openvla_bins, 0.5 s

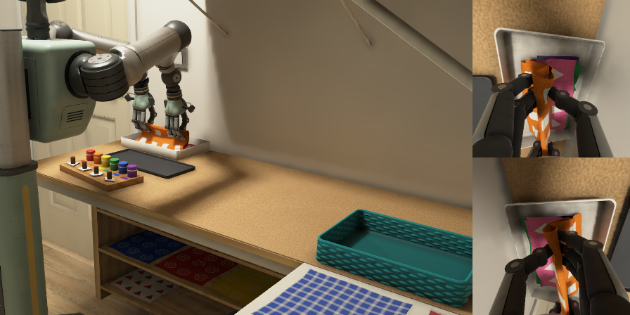R -220 -99 2128, 11 89 45, -57 42 -70, 0, tips 0 -3 141, 23 13 147, 0 12 149, -23 14 147. L -363 -130 2216, 10 89 45, 58 -42 70, 0, tips 0 3 141, 23 -22 146, 0 -13 150, -23 -20 147. Base. Camera 1373, 3 -96 -28

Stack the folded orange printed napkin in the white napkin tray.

139 140 149 119 126 133 0 128 128 128 128 128 128 128 128 128 128 128 128 140 140 149 119 126 133 0 128 128 128 128 128 128 128 128 128 128 128 128 128 128 128
